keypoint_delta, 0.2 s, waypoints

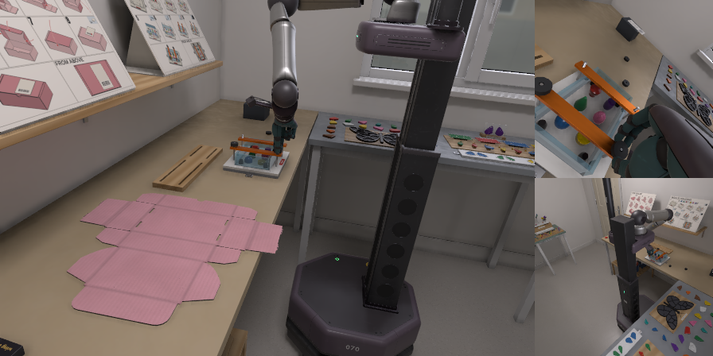R 67 429 1175, 0 100 0, 13 0 99, 18, tips 14 29 124, 24 61 125, 7 63 125, -10 42 57, -22 42 51. Base. Camera 1294, 3 42 91, 100 -7 0

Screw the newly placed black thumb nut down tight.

R500500500494500517505500482t507532487i496483494m499484493r500500500l501499500 B500500500
